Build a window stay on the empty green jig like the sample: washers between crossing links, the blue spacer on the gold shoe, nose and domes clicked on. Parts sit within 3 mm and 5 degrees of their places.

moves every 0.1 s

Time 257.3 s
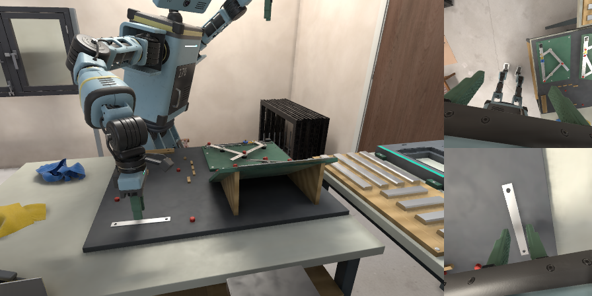C522 R449603385501600500515500401028e408510439 L553477560501600500478500403110e520458620

R501516501
R500513500
R500510500
R500507500
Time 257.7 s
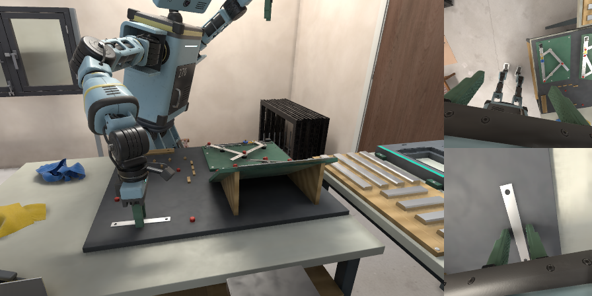C522 R449608385501600500515500401028e411512439 L553477560501600500478500403110e520458620

hold
hold
R500500500500500500472
hold
hold
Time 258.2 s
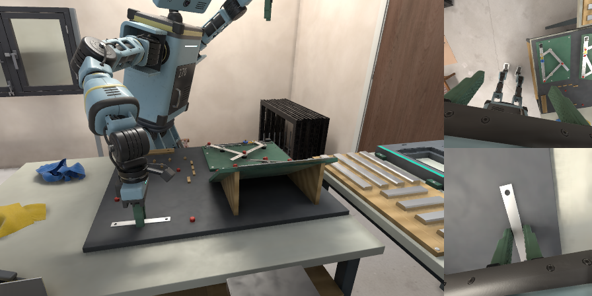C522 R449609385501600500515500401016e412512439 L553477560501600500478500403110e520458620

hold
hold
hold
R502492507500499500500
R506484516500498500500
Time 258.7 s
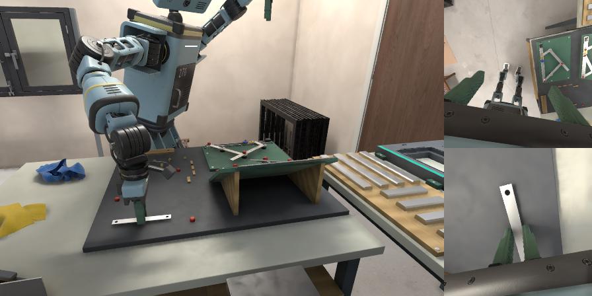C522 R450607387501600500516500401016e410511439 L553477559501600500478500403110e520458620

R513483532500497500500
R520487547500495500500
R523490555500494500500
R523493556501494500500e486499504
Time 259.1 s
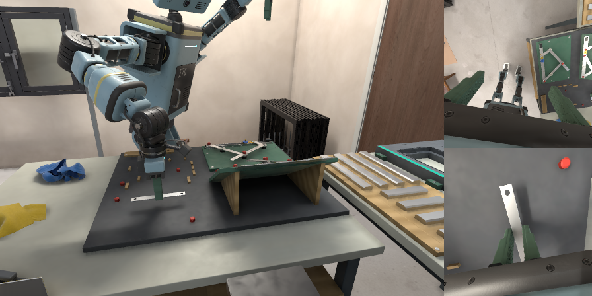C522 R458601407500600499523499403016e401508441 L553477560501600500478500403110e520458620

R523495556501494500500
R524494557501494500500
R524495556501494500500
R527495555501494500500
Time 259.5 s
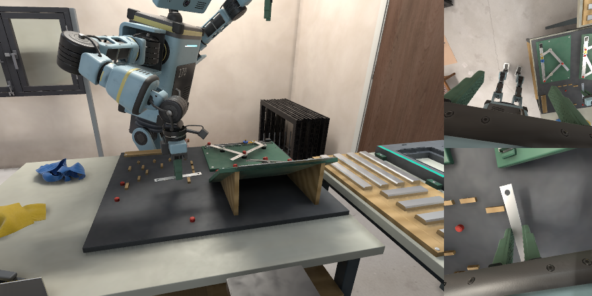C522 R467599428501600499530499405016e400508441 L553477560501600500478500403110e520458620

R528495554501494500500
R528495554500494500500
R528495553500494500500
R530495552501494500500
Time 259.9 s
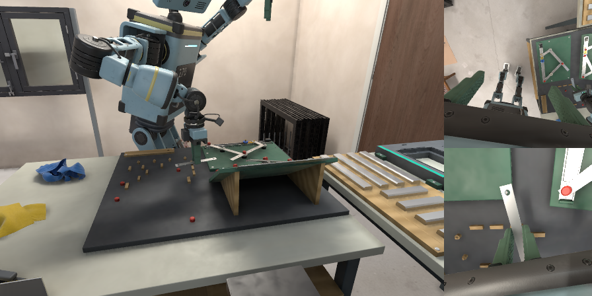C522 R480597451501600499539499408016e410510439 L553477560501600500478500403110e520458620

R531495552501494500500
R532495552500494500500
R533495552500493500500e553507500
R533495550501494500500e556505504
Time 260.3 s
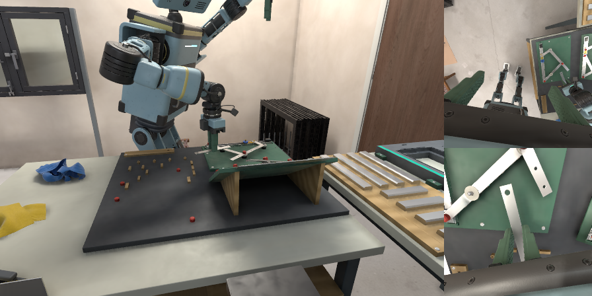C522 R496594476501600500548499412016e430514437 L553477560501600500478500403110e520458620

R534495550500494500500e559506509
R533497551500494500500e558508514
R533498550501494499500e557507519
R532501548501494500500
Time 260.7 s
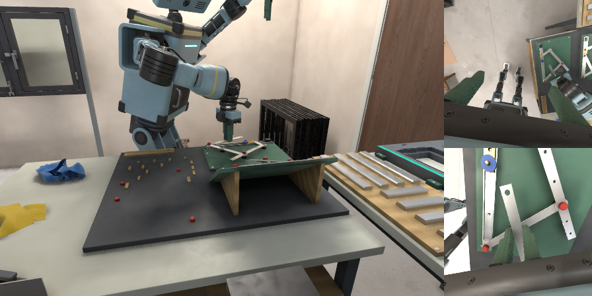C522 R510593498501600500556500417016e456516443 L553477560501600500478500403110e520458620

R522508535500496500500
R514511520500497499500
R505510507
hold
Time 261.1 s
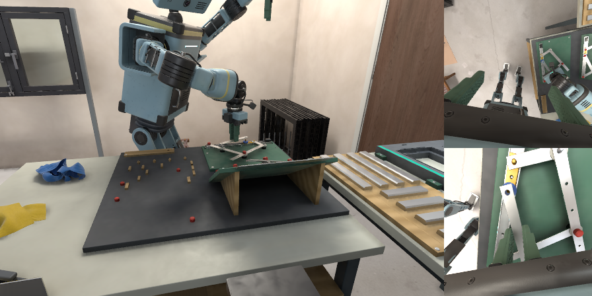C522 R516597506501600500559499419016e468520449 L553477560501600500478500403110e520458620

R500500500
hold
hold
hold
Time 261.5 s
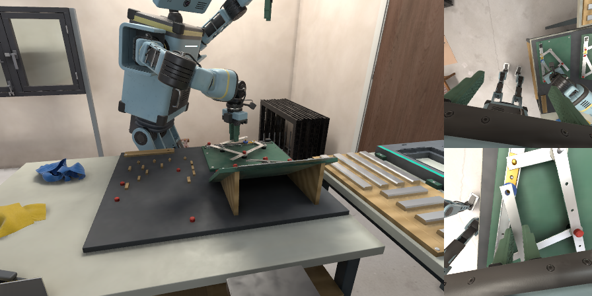C522 R516597506501600500559499419016e468520449 L553477560501600500478500403110e520458620

R500503499
R500506499
R500506500500500501500
R500505500
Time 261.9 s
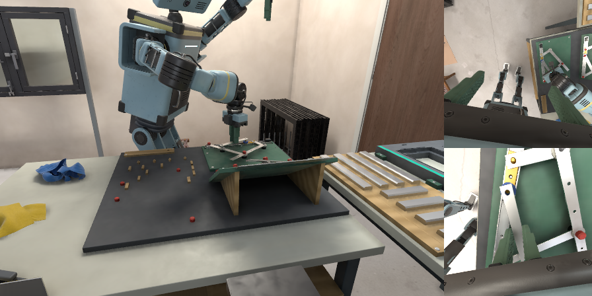C522 R516599505500600500559500419016e468521449 L553477560501600500478500403110e520458620

R500505500
R500505500
R500506500
R500505500
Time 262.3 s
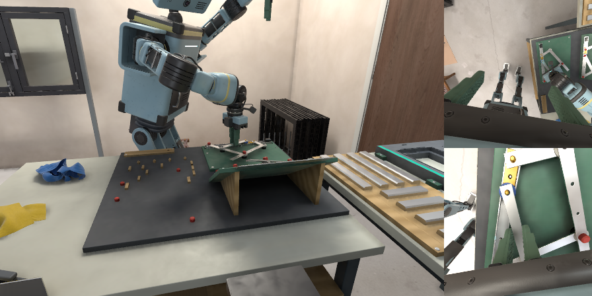C522 R516602505500600500559500419016e468522450 L553477560501600500478500403110e520458620

R500503500
hold
hold
R500500500
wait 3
R500500500500500500510
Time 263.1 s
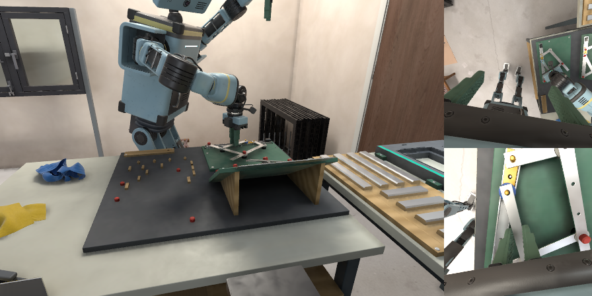C522 R516602505500600500559500419016e468522450 L553477560501600500478500403110e520458620

R500500500500500500508
hold
hold
R500496500
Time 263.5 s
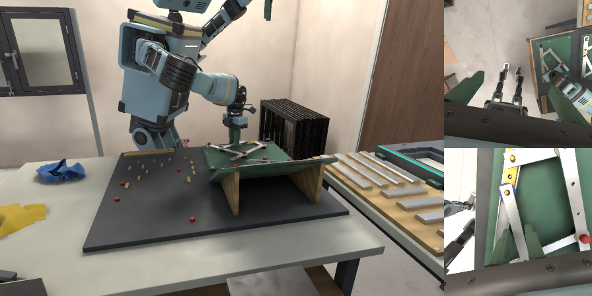C522 R516602505500600500559500419024e468522450 L553477560501600500478500403110e520458620

R499487499500501500500
R493483493500503500500
R478488478500505500500
R466496466500507500503
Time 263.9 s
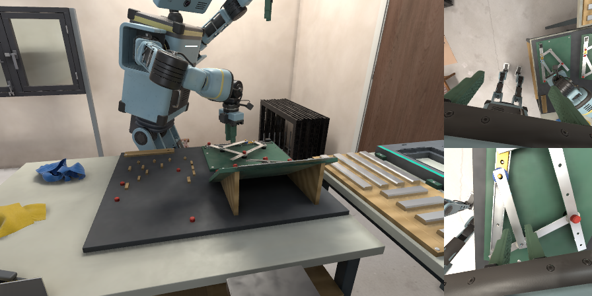C522 R510596499501600500554500416024e462520446 L553477560501600500478500403110e520458620

R462499461500508500500
R462500461500508500500
R462500462500507500500
R462500463500507500500
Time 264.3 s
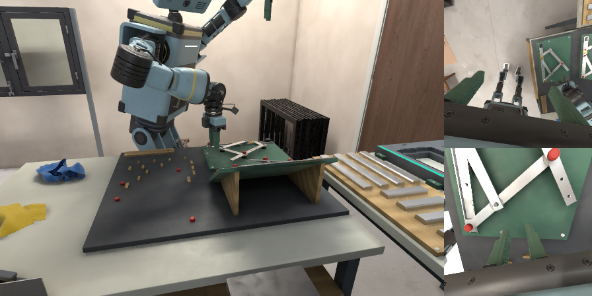C522 R493596482501600500544500410027e438516438 L553477560501600500478500403110e520458620

R461500463500507500500
R460501463500508501500
R460501464500508501500
R459500465500507500500
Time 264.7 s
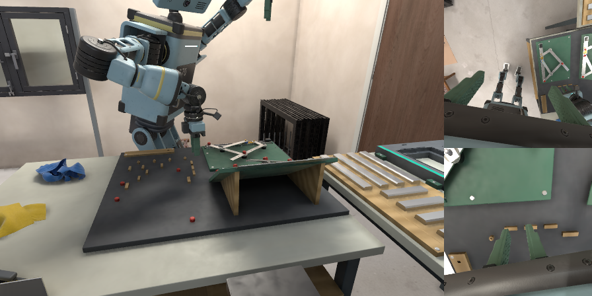C522 R475596467501600500534500406027e413511438 L553477560501600500478500403110e520458620

R457500467499507500500e446488513
R456500469499508500500
R457500470500508500500
R455499470500508500500
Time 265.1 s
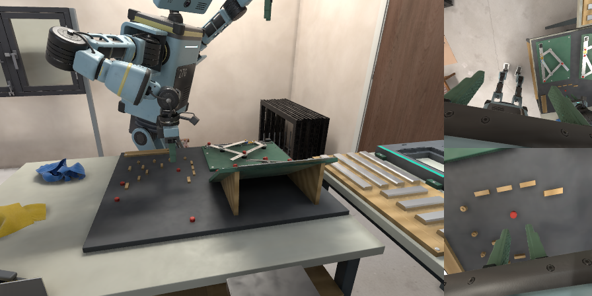C522 R456596453501600500523500403027e391505446 L553477560501600500478500403110e520458619

R454500472500507500500e458487524
R454501473500507501500
R453501473500508501500
R452501474500508500500e472488524
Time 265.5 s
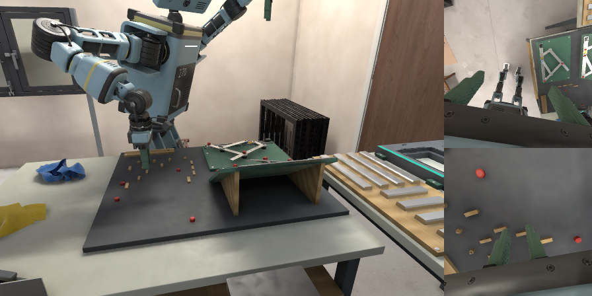C522 R435597442500600500511500401027e375499456 L553477560501600500478500403110e520458620

R453502474500508500500e474491524
R459505477499507500500e482494518
R470509484499505500500e492498509
R483509491e497501503
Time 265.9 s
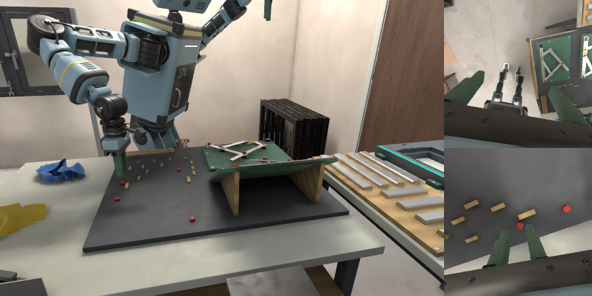C522 R420599434501600499503499400027e367496464 L553477560501600500478500403110e520458620

R493506496500501501500
hold
R501500500500500500500
hold
R500500500
R500503500
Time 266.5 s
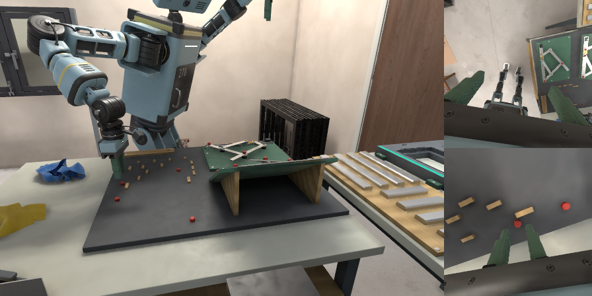C522 R419600433501600500502500400027e367496464 L553477560501600500478500403110e520458620

R501510500
R502515500
R501515500
R500512499
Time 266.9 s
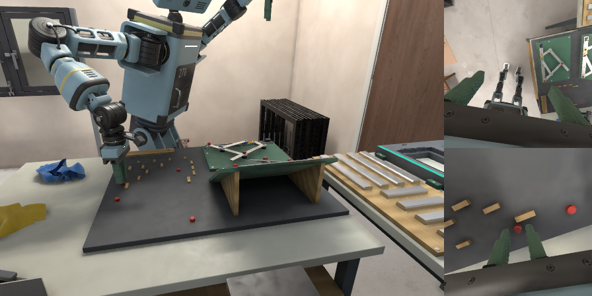C522 R419606433501600500502500400027e369498461 L553477560501600500478500403110e520458620

R500509500
R500505501
R500502500
hold
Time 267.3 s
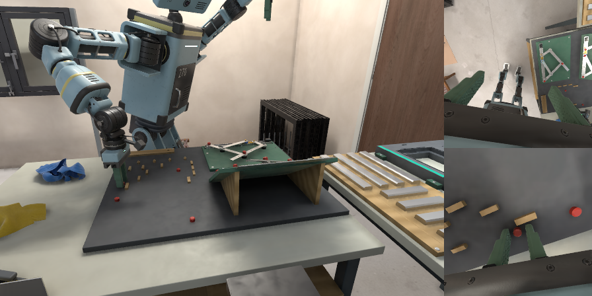C522 R419608433501600500502500400027e371499460 L553477560501600500478500403110e520458620

hold
R500500500500500500473
hold
hold
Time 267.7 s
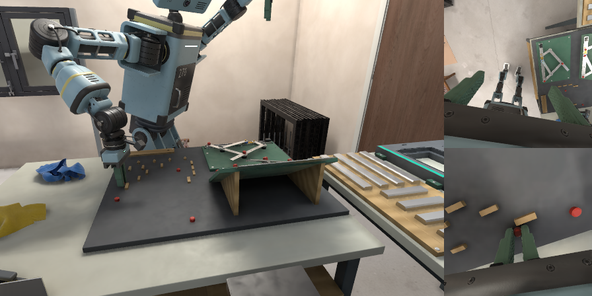C522 R419608433501600500502500400013e371499460 L553477560501600500478500403110e520458620

hold
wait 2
R501494500e497500503
R504488502500499500500e495498505
R517484510500495500500e500497500
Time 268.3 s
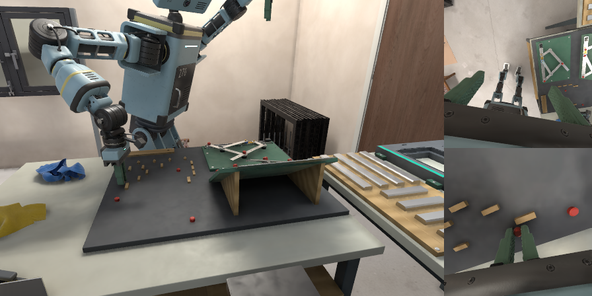C522 R420606433501600500503499400013e369499461 L553477560501600500478500403110e520458620

R531484518500492500500e508499493
R542489522500491500500e516504486
R545496524500490500500e522509481
R546498525500490500500e527511478
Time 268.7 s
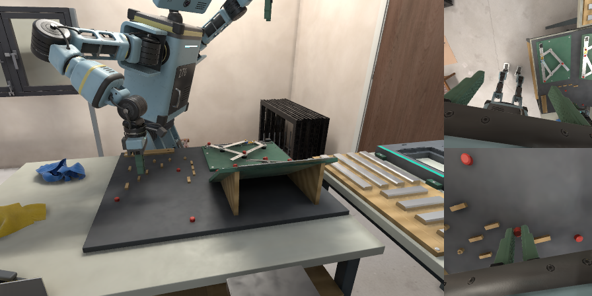C522 R436601442500600499516499401013e375500455 L553478560501600500478500403110e520458620

R545499525501490500500e532511477
R545500526501490500500e534514478
R544499527500490499500e538513480
R544497528500490499500e541511481
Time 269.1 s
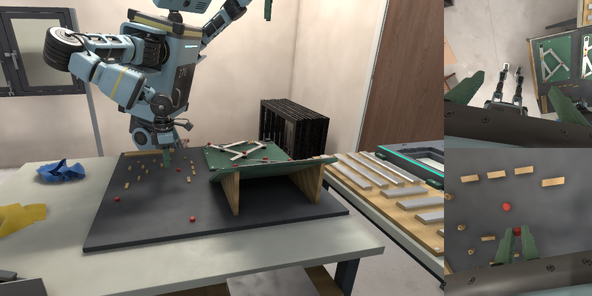C522 R456600453501600500531499405013e390506446 L553477560501600500478500403110e520458620

R542498529500491500500e545512482
R542497531500491500500
R541496533500490500500
R539494534500490500500
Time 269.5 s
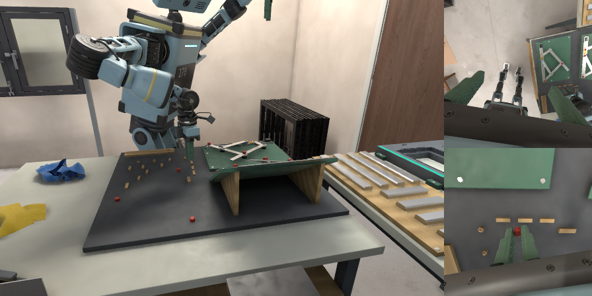C522 R475599466501600499544499410013e411510439 L553477560501600500478500403110e520458620

R537493535500490500500
R535492537501490500500
R534492538501490500500
R534491538500490499500e554505506
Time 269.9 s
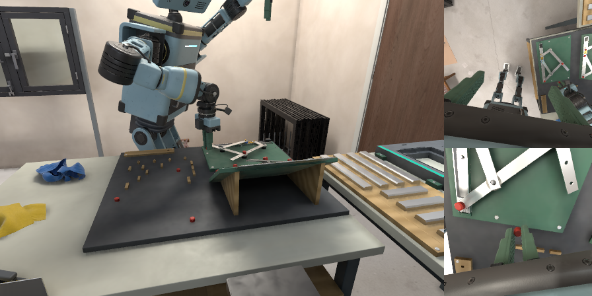C522 R490596482501600500557500418013e433514438 L553477560501600500478500403110e520458620

R532491537500491499500e553502509
R526493530500493500500
R517495521500496500500
R509497511
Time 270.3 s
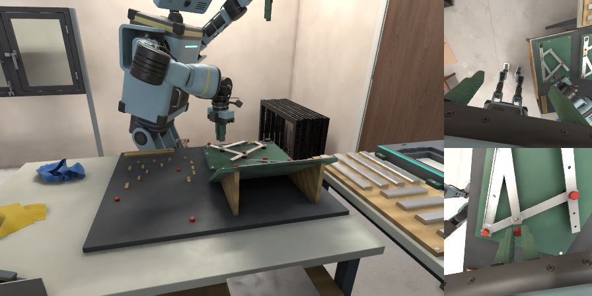C522 R502592495501600500565499424013e451515441 L553477560501600500478500403110e520458619

hold
hold
hold
R500508499
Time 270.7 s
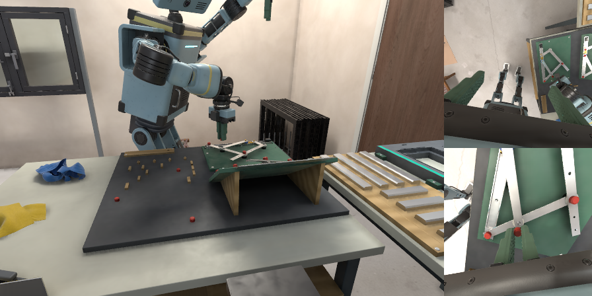C522 R503592496501600500565499424013e452515441 L553477560501600500478500403110e520458619

R501515499
R501515499
R500510500500498500500
R499506500500492500500
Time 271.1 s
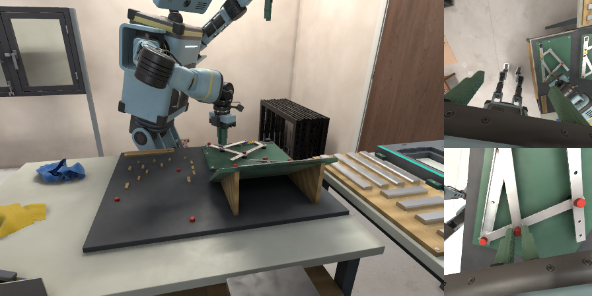C522 R503598496501600500566499425013e453518442 L553477560501600500478500403110e520458619

R499505500500485500500
R500505500500482500500
R500505500500483500500
R499504499500489500500
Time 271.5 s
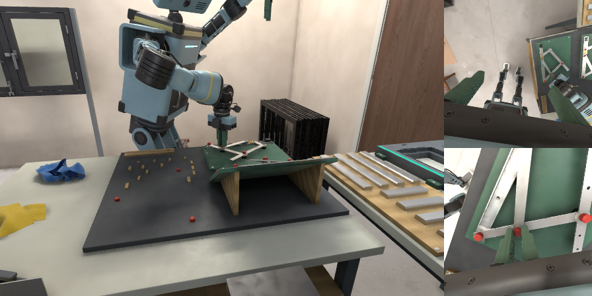C522 R503599496501600500580499441013e454518442 L553477560501600500478500403110e520458620

hold
R500501500
hold
hold
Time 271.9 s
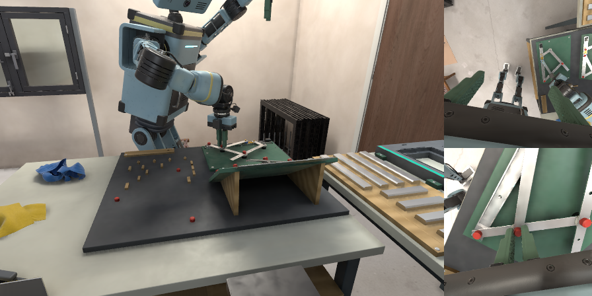C522 R503600496501600500584499446013e454518442 L553477560501600500478500403110e520458620

R499504500
R499506500
R499508500
R498509500
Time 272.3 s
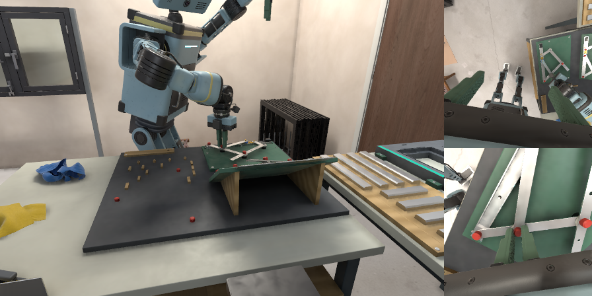C522 R503600496502600500584498446013e454519442 L553477560501600500478500403110e520458619

hold
hold
hold
R499505499
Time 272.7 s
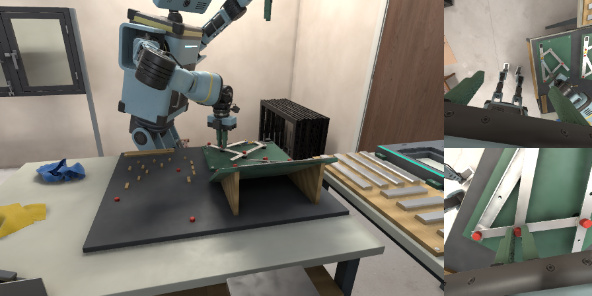C522 R503600496502600500584498446013e454519442 L553478560501600500478500403110e520458619

R499501499500500501510
R499500500500500501508
hold
R500499500500501500500
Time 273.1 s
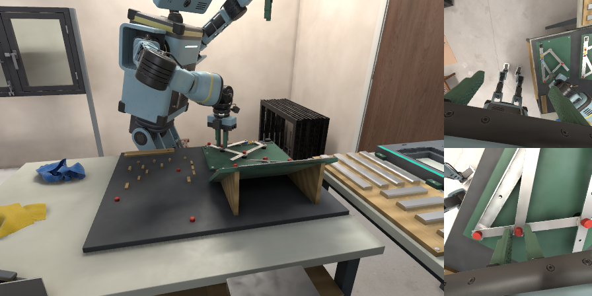C522 R503600496501600500584499446021e454519442 L553477560501600500478500403110e520458619

R499498499
R497493496
R492488491
R481490482500499500500
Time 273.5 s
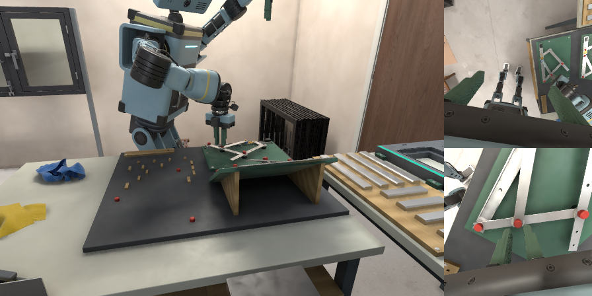C522 R500597493501600500584499446021e450517441 L553477560501600500478500403110e520458620

R471495473500498500505
R466498468500498500500
R466500467500498500500
R466501467
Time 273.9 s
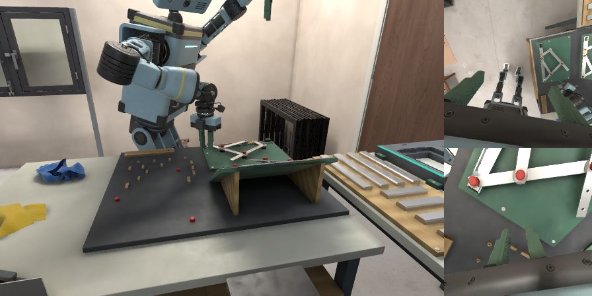C522 R485596479501600500586499448026e429514437 L553477560501600500478500403110e520458620

R466501468500499500500
R467500468500498500500
R467500468500498501500
R466501467
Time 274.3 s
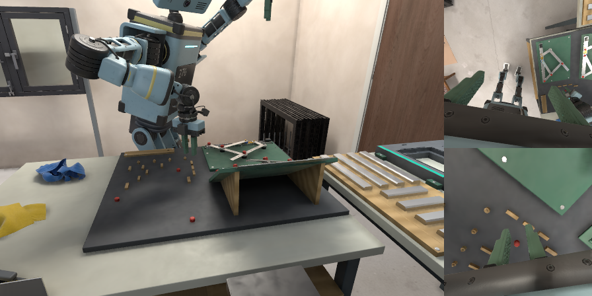C522 R473596467501600500587499450026e407510439 L553477560501600500478500403110e520458620

R468504469500499500500e459495513
R477508478499499500500
R488511488499499500500
R495509495
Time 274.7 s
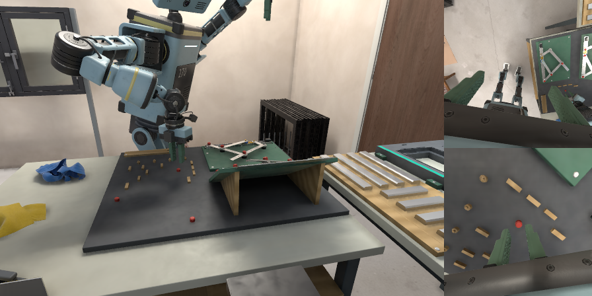C522 R462600458501600499588499452026e395508443 L553477560501600500478500403110e520458620

hold
hold
hold
R501507500
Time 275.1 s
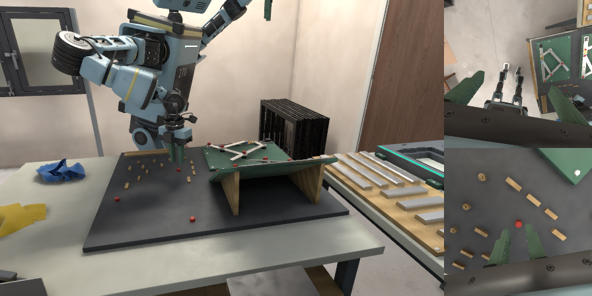C522 R462600457501600499588499452026e395508443 L553477560501600500478500403110e520458620

R501515500
R501516500
R500513500
R500510500
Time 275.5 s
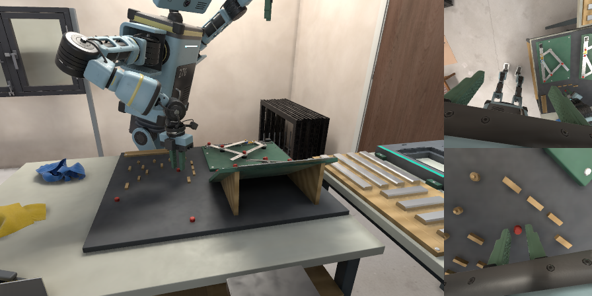C522 R462607457501600499588499452026e399509442 L553477560501600500478500403110e520458620

R500506500
R500503500
hold
hold
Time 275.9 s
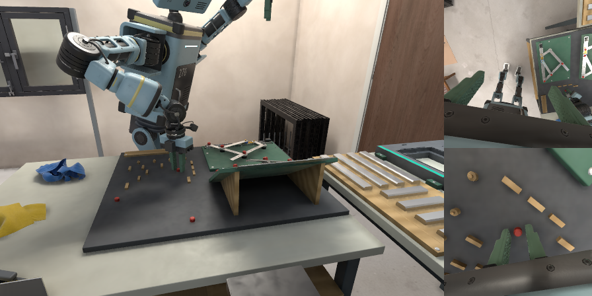C522 R462608457501600499588499452026e401509441 L553477560501600500478500403110e520458620

R500500500500500500474
hold
hold
hold
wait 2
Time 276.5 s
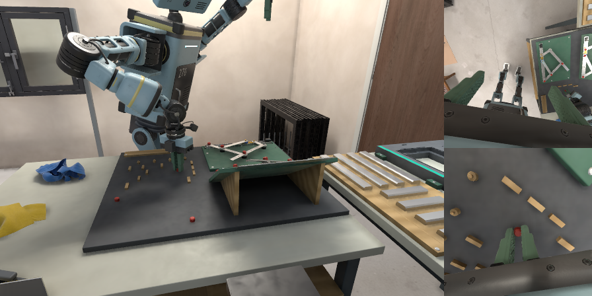C522 R462608457501600499588499452013e401509441 L553477560501600500478500403110e520458620

R504489504
R512480511
R526480523500501500500
R540484534500502500500
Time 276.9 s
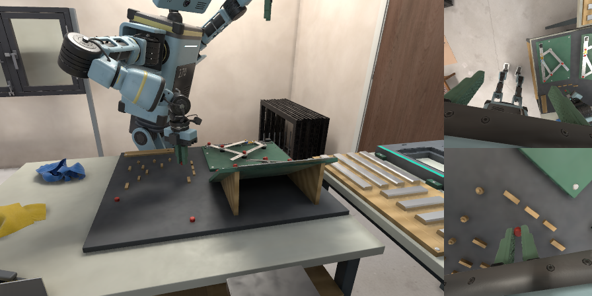C522 R468602462501600499587499451013e404509440 L553477560501600500478500403110e520458620

R546487540
R547489542501502500500
R547489542e566506499
R546489541500502500500e567503504
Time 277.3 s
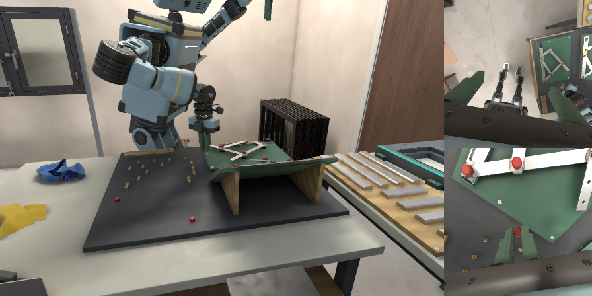C522 R486597478501600500586499449013e430513437 L553477560501600500478500403110e520458620

R547488541e567502510
R546489542500501500500e565502516
R547489541500502499500e561501521
R547489541e558501525
